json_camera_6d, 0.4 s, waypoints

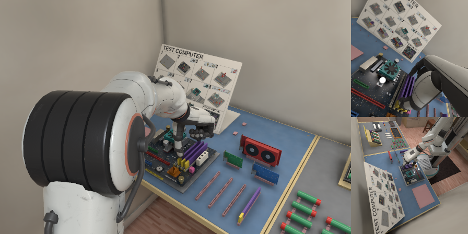R 51 95 911, 4 83 56, 62 -46 63, 57, tips 21 13 177, 21 120 178, 9 62 105, -14 57 93, -30 55 84. Base. Camera 667, -4 -83 -56
{"arm": {"position": [0.051, 0.095, 0.911], "rotation": [-0.781, -0.325, 0.533, 0.624, -0.456, 0.635], "gripper": 0.057, "thumb": [0.021, 0.013, 0.177], "index": [0.021, 0.120, 0.178], "middle": [0.009, 0.062, 0.105], "ring": [-0.014, 0.057, 0.093], "little": [-0.030, 0.055, 0.084]}, "base": [0.000, 0.000, 0.000]}

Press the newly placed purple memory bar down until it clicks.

{"arm": {"position": [0.052, 0.112, 0.918], "rotation": [-0.781, -0.325, 0.533, 0.623, -0.458, 0.634], "gripper": 0.062, "thumb": [0.021, 0.010, 0.177], "index": [0.021, 0.123, 0.178], "middle": [0.009, 0.062, 0.106], "ring": [-0.014, 0.057, 0.094], "little": [-0.030, 0.056, 0.085]}, "base": [0.000, 0.000, 0.000]}
